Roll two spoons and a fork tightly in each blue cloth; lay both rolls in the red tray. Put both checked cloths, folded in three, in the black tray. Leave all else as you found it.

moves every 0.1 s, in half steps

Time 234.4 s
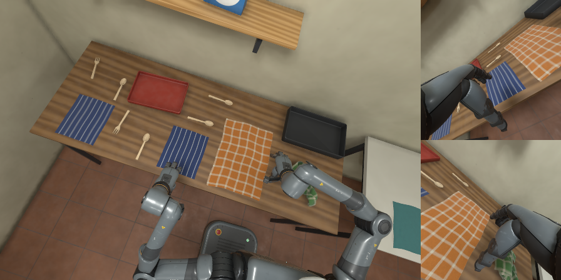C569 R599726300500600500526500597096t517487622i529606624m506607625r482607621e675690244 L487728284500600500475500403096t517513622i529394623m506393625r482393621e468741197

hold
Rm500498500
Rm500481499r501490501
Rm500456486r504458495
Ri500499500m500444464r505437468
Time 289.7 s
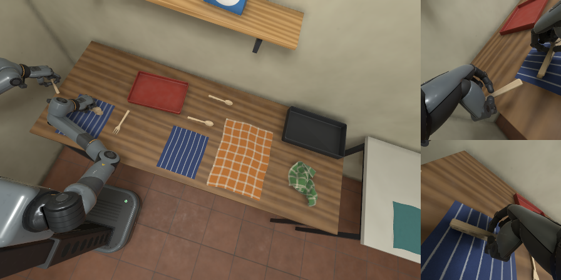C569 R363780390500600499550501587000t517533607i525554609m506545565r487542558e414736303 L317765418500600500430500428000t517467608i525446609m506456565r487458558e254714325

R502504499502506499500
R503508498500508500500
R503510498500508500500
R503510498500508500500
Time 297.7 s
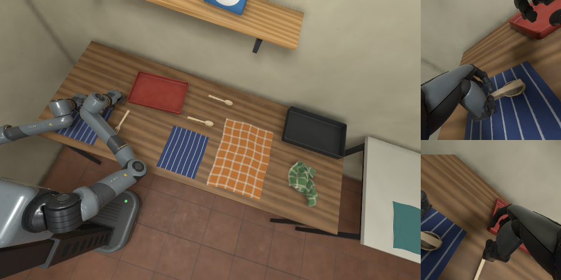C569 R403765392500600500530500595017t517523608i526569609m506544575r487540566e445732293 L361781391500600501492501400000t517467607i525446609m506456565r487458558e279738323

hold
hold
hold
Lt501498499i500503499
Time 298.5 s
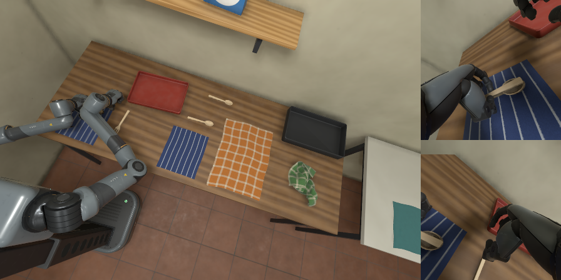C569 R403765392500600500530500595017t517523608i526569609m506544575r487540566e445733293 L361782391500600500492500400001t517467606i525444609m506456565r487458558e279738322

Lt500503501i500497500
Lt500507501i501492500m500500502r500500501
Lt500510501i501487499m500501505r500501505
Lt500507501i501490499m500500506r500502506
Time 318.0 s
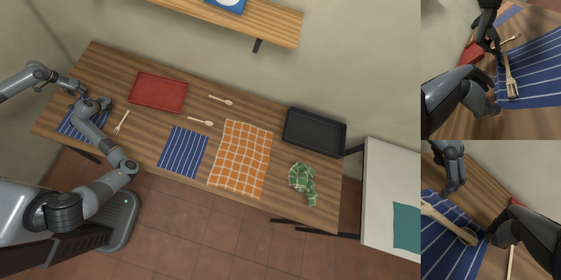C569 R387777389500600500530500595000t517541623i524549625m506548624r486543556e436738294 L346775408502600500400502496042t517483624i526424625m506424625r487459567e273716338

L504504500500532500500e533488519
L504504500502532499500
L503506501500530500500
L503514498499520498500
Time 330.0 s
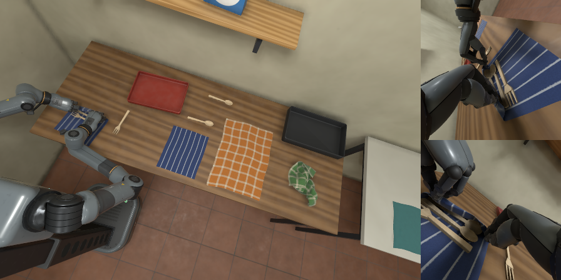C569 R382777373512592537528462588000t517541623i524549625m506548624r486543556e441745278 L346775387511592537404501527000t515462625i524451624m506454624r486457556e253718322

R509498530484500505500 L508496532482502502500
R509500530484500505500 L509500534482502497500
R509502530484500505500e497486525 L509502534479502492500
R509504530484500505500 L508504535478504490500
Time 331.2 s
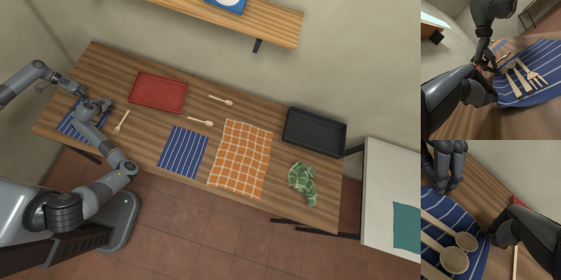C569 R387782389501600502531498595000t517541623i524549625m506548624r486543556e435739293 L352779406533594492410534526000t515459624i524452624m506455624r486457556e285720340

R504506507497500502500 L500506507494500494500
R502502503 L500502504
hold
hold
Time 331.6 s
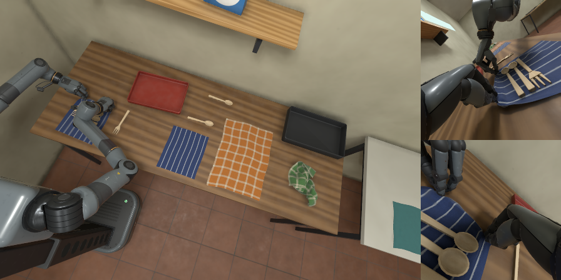C569 R387782390500600500531500595000t517541623i524549625m506548624r486543556e434739294 L352780407536593490411538525000t516459624i524452624m506455624r486457556e289719341

hold
R501502502t502516494i499492497m500494496r500500501
R502502503t501503498i500503500m500505499r500499504
R501502506t500487500i501514500m500516500r500497507
R501502506t500482501i502520500m500521501r500499506
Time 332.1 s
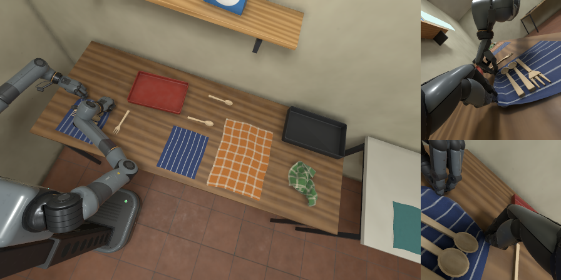C569 R387783391500600500531500595000t516540623i524552625m506553624r487541560e434739294 L352780407536593490411537525000t516459624i524452624m506455624r486457556e289719341

R501500506t501481501m500518501r500500506
Rt501485500i501513499m500509500r500500504
R500502504t501489500i500504500
R501502506
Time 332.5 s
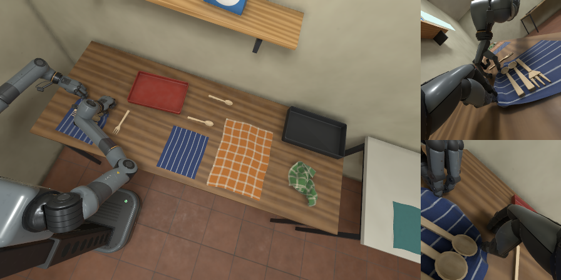C569 R388783392500600500531500595033t517520623i526571624m506570624r487540566e434738295 L352780407536593490411537525000t516459624i524452624m506455624r486457556e289719341

R501502506t500496500
R500502504t500499500
Rt500501500
Rt500503500
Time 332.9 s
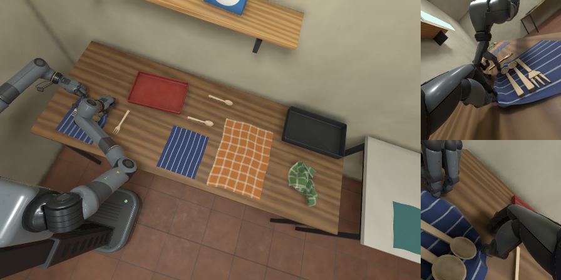C569 R388783393500600500530500595037t517517623i526570625m506570624r487540566e433738295 L352780407536593490411537525000t516459624i524452624m506455624r486457556e289719341

Rt500505500
Rt500505500
Rt500505500
Rt500505500
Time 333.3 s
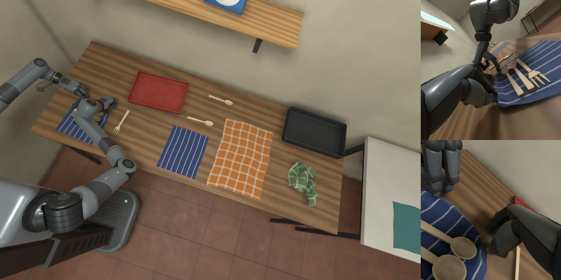C569 R388783393500600500530500595033t517521623i526570625m506570624r487540566e433738295 L352780407536593490411537525000t516459624i524452624m506455624r486457556e289719341

hold
R502494499t500504500
R502482499
R500466496t500501500
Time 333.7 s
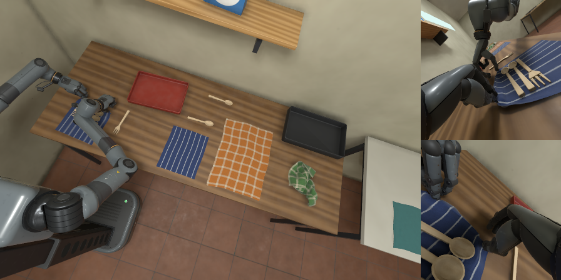C569 R388781393500600500531500595028t517525623i526570625m506570624r487540566e434738295 L352780407536593490411537525000t516459624i524452624m506455624r486457556e289719341

R496452490500502500500t500499500e511490507
R492450476500508500500t500498500
R490456461500512500500
R489466455500514500500
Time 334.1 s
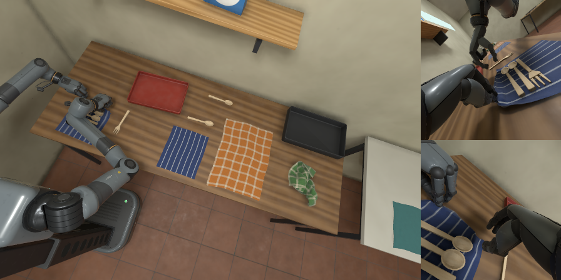C569 R386770387500600500536500593030t517524623i526570625m506570624r487540566e435737295 L352780407536593490411537525000t516459624i524452624m506455624r486457556e288719341

R488474458499514498500
R489482467499510498500
R492488476498506501500
R497492488498504501500
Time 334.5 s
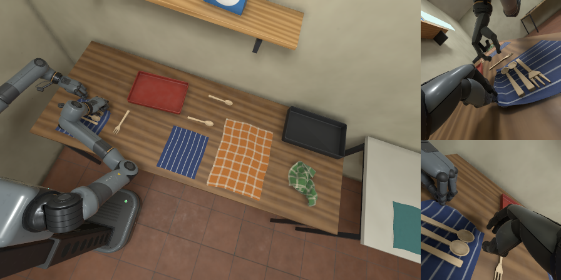C569 R384767381499600500543500590030t517524623i526570625m506570624r487540566e434739293 L352780407536593490411537525000t516459624i524452624m506455624r486457556e288719341

hold
hold
hold
R486502500t500504500i500495500m500496500
R469502500500498500500
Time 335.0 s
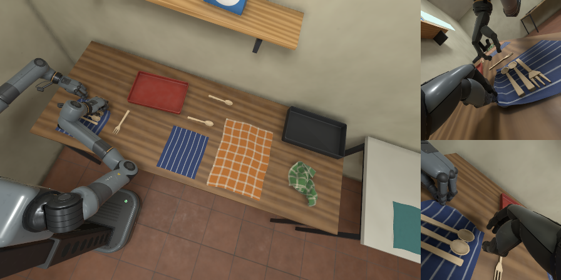C569 R383767381500600500543500590029t517524623i526570625m506569624r487540566e433739294 L352780407536593490411537525000t516459624i524452624m506455624r486457556e288719341

R453504501500494500500t500501500i500498500m500499500
R441506504500494500500t500505499i500497499m500498499
R436506502500494500500t500501500i500499500m500498500e466494521
R434508501500492500500t500503500i500497500m500498500e467490523
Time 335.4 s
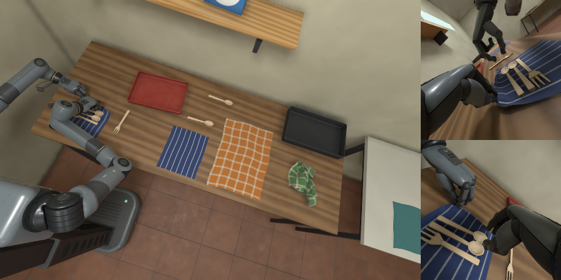C569 R373768381500600499540501592021t517528623i525566624m506566624r487540566e427739297 L352780407536593490411537525000t516459624i524452624m506455624r486457556e288719341

R436512502502492499500t501509498i500494499m500496499r500500498e477482528
R443520503500494500500t500500501i500501500m500500501r500500501e479482527
R459530502t500498501i500502500r500500501e481492514
R475536501m500502501
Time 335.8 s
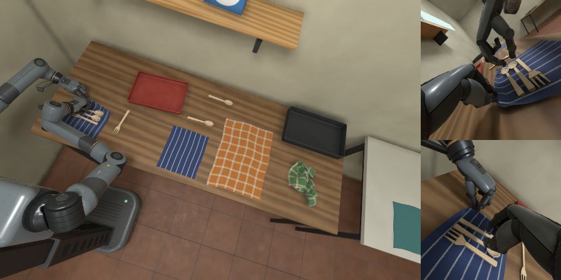C569 R360772382500600499535500593017t517531623i525564624m506565625r487540566e422736302 L352780407536593490411537525000t516459624i524452624m506455624r486457556e288719341

R488530500
R494522499
R498512501
hold
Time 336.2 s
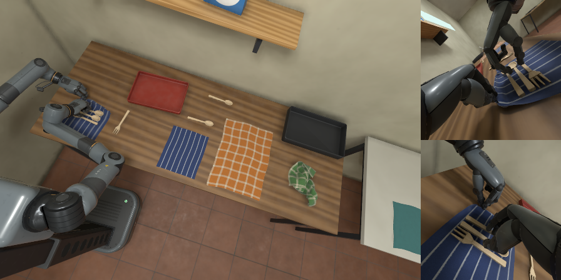C569 R358777382500600499535500594020t517529624i525565625m506565625r487540567e420737302 L352780407536593490411537525000t516459624i524452624m506455624r486457556e288719341

hold
hold
R502504499t500503500m500499500
R502510499t500508498i500497499m500497499r500500499
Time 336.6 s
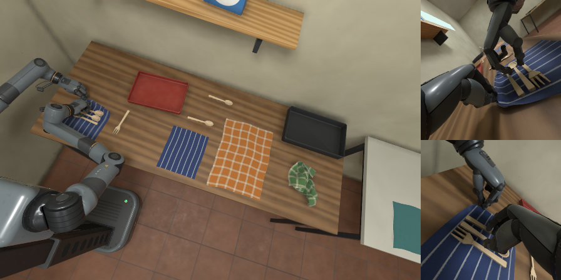C569 R358778382500600500535500594020t517529624i525565625m506565625r487540567e420737302 L352780407536593490411537525000t516459624i524452624m506455624r486457556e288719341

R500512500t500502500i500498500m500498500r500500499
R500510500t500504499m500498499
R500510500t501508497i500497499m500496498r500500498
R499512498t500501500i500501500m500499500r500500501
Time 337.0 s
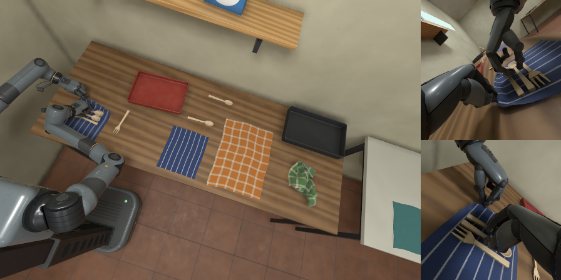C569 R358780382500600500536500593008t517537622i525562624m506561623r487540565e420738301 L352780407536593490411537525000t516459624i524452624m506455624r486457556e288719341

R499510498t500496501i500499500
R500508500
R500508500
hold
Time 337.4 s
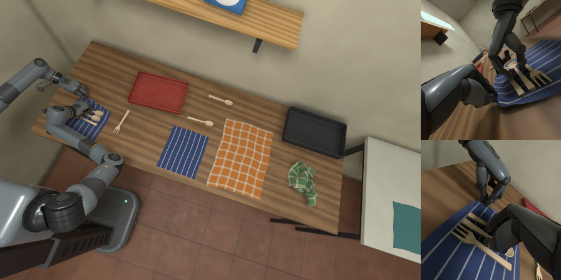C569 R358782382500600500535500594013t517532623i525562624m506561624r487540567e419738301 L352780407536593490411537525000t516459624i524452624m506455624r486457556e288719341

R500504500
R500502500
hold
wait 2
Rt500505500i500497500m500496500
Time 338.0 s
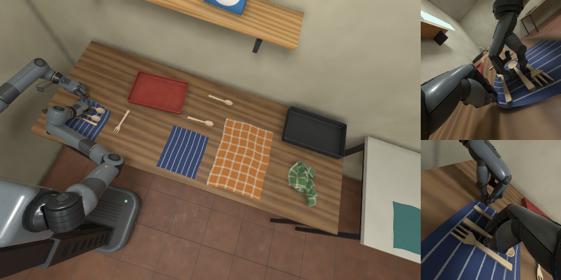C569 R358783382500600500535500594014t517532623i525562624m506562624r487540567e419738301 L352780407536593490411537525000t516459624i524452624m506455624r486457556e288719341

hold
Ri500496500m500495500
Rt500499500i500496500m500501500
Rt500504499i500499500m500498499r500500499
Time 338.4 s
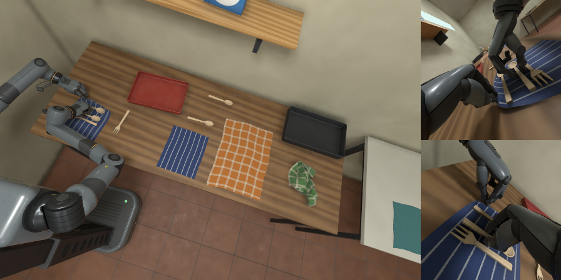C569 R358782382500600500535500594009t517534624i525558625m506559625r487540567e419738301 L352780407536593490411537525000t516459624i524452624m506455624r486457556e288719341

Rt500509498i500497499m500496499r500500497
Ri500498499m500496499
Rr500500497
Ri500497499r500500497
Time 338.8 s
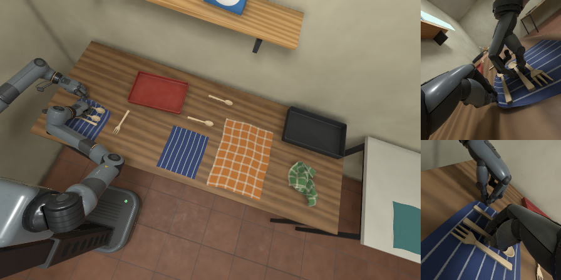C569 R358782382500600500535500594007t517536624i525559625m506559625r487540564e419738301 L352780407536593490411537525000t516459624i524452624m506455624r486457556e288719341

Rr500500497
Rr500500497
hold
Rr500501498
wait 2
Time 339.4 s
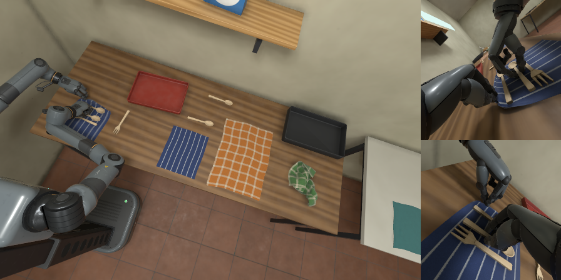C569 R358782382500600500535500594007t517536624i525559625m506559625r487541559e419738301 L352780407536593490411537525000t516459624i524452624m506455624r486457556e288719341

R500496500r500501499
R500490500
R500486500
R500484500
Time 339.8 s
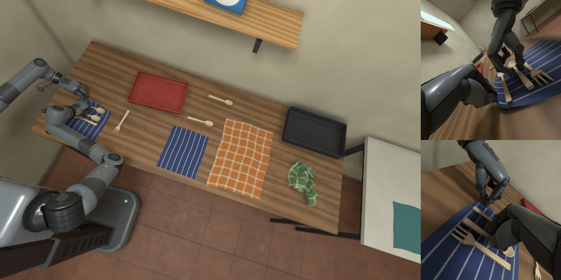C569 R358781382500600500535500593007t517536624i525559625m506559625r487542558e419738301 L352780407536593490411537525000t516459624i524452624m506455624r486457556e288719341

R500484500
R500484500
R502486499
R500488500
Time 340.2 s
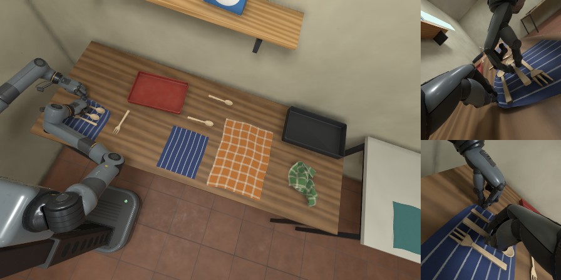C569 R358777382500600500535500594007t517536624i525559625m506559625r487542558e420737301 L352780407536593490411537525000t516459624i524452624m506455624r486457556e288719341

R500494500
hold
hold
R502504503
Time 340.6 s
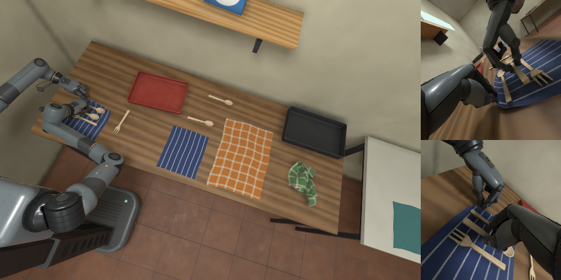C569 R358777382500600500535500594007t517536624i525559625m506559625r487542558e420737301 L352780407536593490411537525000t516459624i524452624m506455624r486457556e288719341

R503506508
R503510512
R503512512
R504516510500502500500
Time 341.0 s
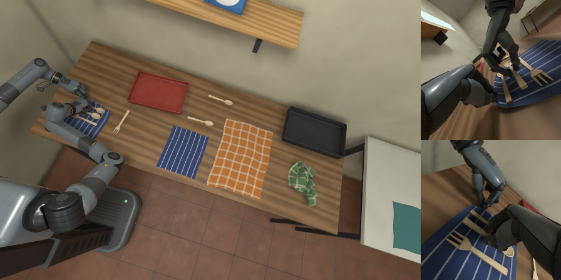C569 R359779384500600499536501593007t517536624i525559625m506559625r487542558e419737302 L352780407536593490411537525000t516459624i524452624m506455624r486457556e288719341

R501518506
R501516502
R500510500
R500504500
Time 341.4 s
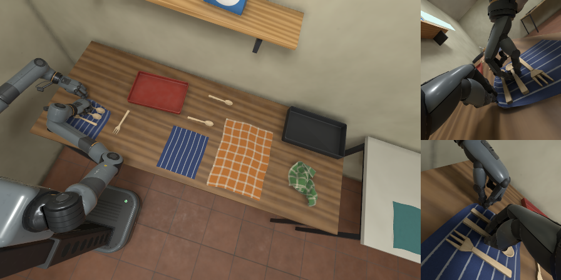C569 R359782385500600499536501593007t517536624i525559625m506559625r487542558e418737302 L352780407536593490411537525000t516459624i524452624m506455624r486457556e288719341

hold
hold
Rt500504499i500498499m500498499
Rt499500500i500499500m500499500
Rt500499500i500501500m500501500
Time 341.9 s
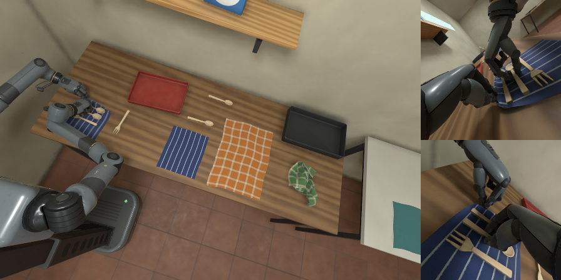C569 R359782385500600499536500593008t516535624i525559625m506559625r487542558e418737302 L352780407536593490411537525000t516459624i524452624m506455624r486457556e288719341

Rt500498500i500502500m500502500
Rt500498500i500503500m500503500
Rt500497500i500503500m500503500
Rt500496500m500503500r500499502
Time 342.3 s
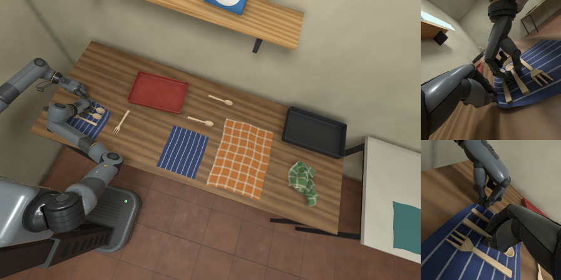C569 R359782385500600499536500593013t516532624i525562625m506562625r487542558e418737302 L352780407536593490411537525000t516459624i524452624m506455624r486457556e288719341

Rt501498500r500499505
Rr500499505
Rr500499505
Rr500499504
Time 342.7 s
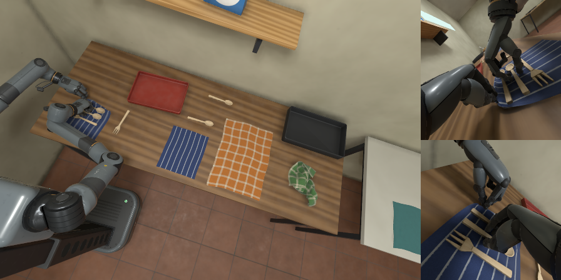C569 R359782385500600499536500593017t517530624i525563625m506564625r487541564e418737302 L352780407536593490411537525000t516459624i524452624m506455624r486457556e288719341

hold
hold
R500492500e507494503
R500484500
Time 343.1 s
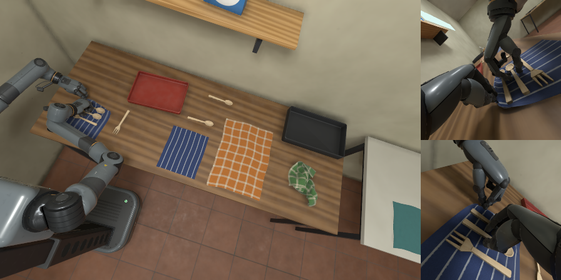C569 R359781385500600500536500593017t517530624i525563625m506564625r487540566e418737302 L352780407536593490411537525000t516459624i524452624m506455624r486457556e288719341

R503476505
R505474511500498500500
R508480521500496500500
R511492526500496500500
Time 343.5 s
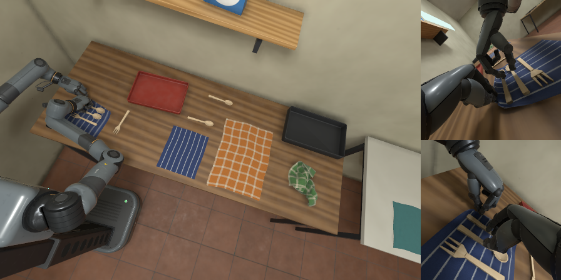C569 R360777388500600499535500594017t517530624i525563625m506564625r487540566e419735304 L352780407536593490411537525000t516459624i524452624m506455624r486457556e289719341

R512498528500496500500
R510498524
R508498516500498500500
R505500511
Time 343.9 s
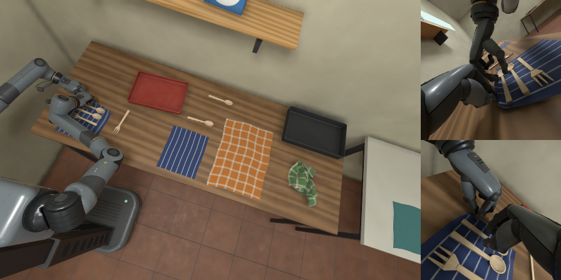C569 R362777393500600499533501594017t517530624i525563625m506564625r487540566e419733305 L352780407536593490411537525000t516459624i524452624m506455624r486457556e289719341

R503500505502498499500
hold
hold
R498504501500502500500t500498500i500502500m500501500
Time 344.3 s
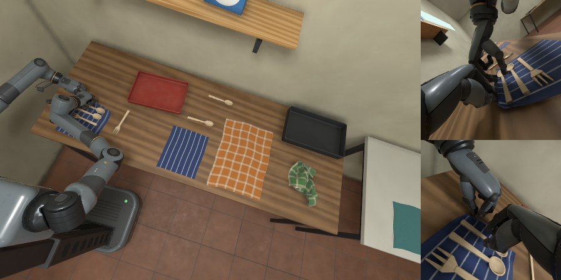C569 R362777393500600500532500595017t517530624i525563625m506564625r487540566e419733306 L352780407536593490411537525000t516459624i524452624m506455624r486457556e289719341

R498506504500504500500
R498510504500506500500
R499512506500506500500t500499499
R499514503
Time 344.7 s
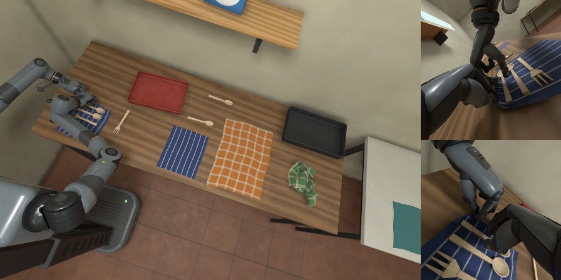C569 R362779394500600500536500593020t517529624i525565625m506564625r487540566e417733306 L352780407536593490411537525000t516459624i524452624m506455624r486457556e289719341

R498514501
R500514500
R500512500
R500510500
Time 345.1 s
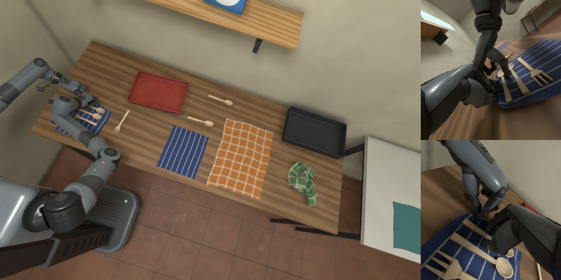C569 R362782395500600500536500593020t517528623i525565625m506564625r487540566e416733306 L352780407536593490411537525000t516459624i524452624m506455624r486457556e289719341

R500506500
hold
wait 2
Rt500504500i500495500m500494499
hold
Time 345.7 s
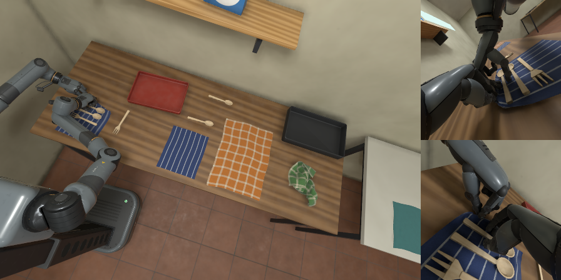C569 R362782395500600500536500593016t517530623i525563625m506562625r487540566e416734305 L352780407536593490411537525000t516459624i524452624m506455624r486457556e289719341

Ri500495500
Rt500503500i499494500m500496500
Rt500503501m500496501
Rt500503500i499494499m500496500
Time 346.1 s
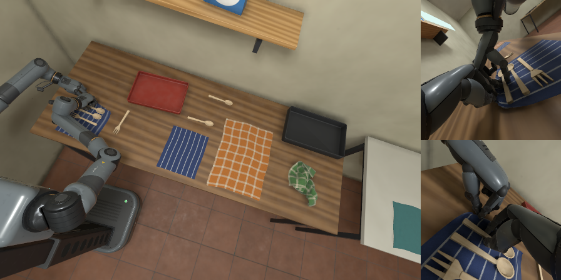C569 R362782395500600500536500593009t517532624i524558625m506557625r487540566e416734305 L352780407536593490411537525000t516459624i524452624m506455624r486457556e289719341

Rt500501500i500498500m500499500
Rt500507498i500495498m500497498r500500499
Rt501509497i500494498m500496498r500500497
hold
